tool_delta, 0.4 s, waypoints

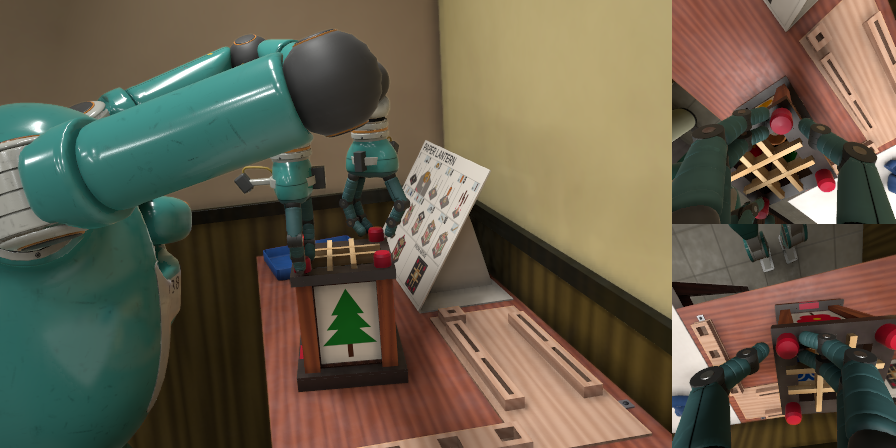R -78 295 879, -1 100 0, 2 0 100, 31, tips 0 -25 145, 12 24 147, -12 23 146. L 42 295 1002, 0 100 0, 82 0 -57, 31, tips 0 25 146, 12 -24 147, -12 -24 146. Base. Camera 506, -2 27 96, 100 9 0

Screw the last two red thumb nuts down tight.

R498501500500500388501t500500500i500501500m500501500 L502499501500500388499t500500500i500500500m500499500 B500500500
